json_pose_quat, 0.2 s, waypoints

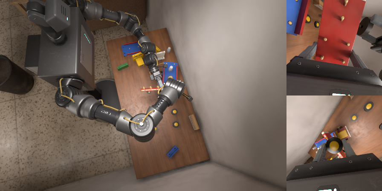R 637 -200 335, 25 22 -94, -42 -85 -31, 51. L 550 -159 260, 31 -89 -33, 0 -35 94, 100. Camera 402 -460 1310, 2 24 -97, 100 -7 0
{"right": {"position": [0.637, -0.200, 0.335], "rotation": [0.140, -0.957, 0.234, -0.095], "gripper": 0.051}, "left": {"position": [0.550, -0.159, 0.260], "rotation": [0.563, 0.812, 0.088, 0.128], "gripper": 0.100}}

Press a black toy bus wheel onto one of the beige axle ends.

{"right": {"position": [0.637, -0.196, 0.325], "gripper": 0.041}, "left": {"position": [0.550, -0.159, 0.261], "rotation": [0.564, 0.811, 0.088, 0.128], "gripper": 0.090}}
